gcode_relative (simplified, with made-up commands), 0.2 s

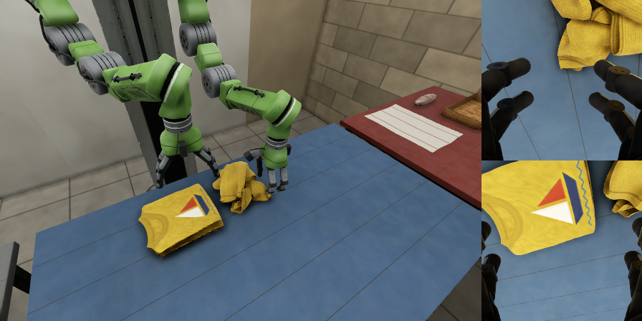R 511 90 194, 0 0 -100, 0 100 0, 126, tips 18 -74 147, 18 74 147, -18 74 147, -18 -74 147. L 515 335 101, 0 0 -100, -100 0 0, 58, tips 18 37 146, 18 -37 146, -18 -37 146, -18 37 147. Base. Camera 939 98 612, -71 23 -67, 29 96 2

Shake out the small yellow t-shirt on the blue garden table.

T2 G91 G1 X0.8 Y-1.2 Z-28.5
